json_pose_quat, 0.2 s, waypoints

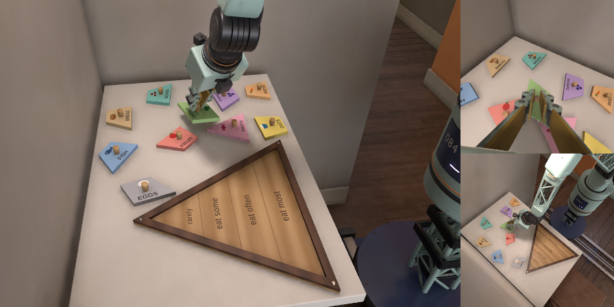R 747 -284 84, 22 -52 -82, -92 -40 0, 14. Camera 787 665 698, -11 -75 -65, -99 14 0
{"arm": {"position": [0.747, -0.284, 0.084], "rotation": [0.163, 0.798, -0.525, 0.248], "gripper": 0.014}}

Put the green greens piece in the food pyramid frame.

{"arm": {"position": [0.738, -0.257, 0.086], "rotation": [0.140, 0.837, -0.462, 0.258], "gripper": 0.000}}
